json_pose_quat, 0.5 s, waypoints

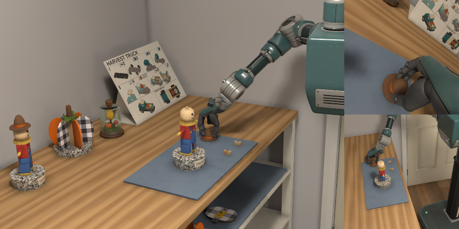R 533 -286 29, -1 0 -100, 94 -35 -1, 28, tips 15 26 124, 24 69 125, 6 68 125, -10 40 64, -21 39 57. Base. Camera -116 1485 816, 39 -85 -35, -92 -40 -5
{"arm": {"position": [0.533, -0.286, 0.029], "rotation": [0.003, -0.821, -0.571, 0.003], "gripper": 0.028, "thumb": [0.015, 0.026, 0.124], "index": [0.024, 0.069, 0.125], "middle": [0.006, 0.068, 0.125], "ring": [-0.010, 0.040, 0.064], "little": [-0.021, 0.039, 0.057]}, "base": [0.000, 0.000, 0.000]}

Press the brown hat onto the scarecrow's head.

{"arm": {"position": [0.534, -0.263, 0.089], "rotation": [0.002, -0.824, -0.567, 0.003], "gripper": 0.013, "thumb": [0.017, 0.045, 0.119], "index": [0.023, 0.057, 0.123], "middle": [0.005, 0.058, 0.122], "ring": [-0.010, 0.040, 0.059], "little": [-0.021, 0.040, 0.054]}, "base": [-0.001, 0.001, 0.000]}
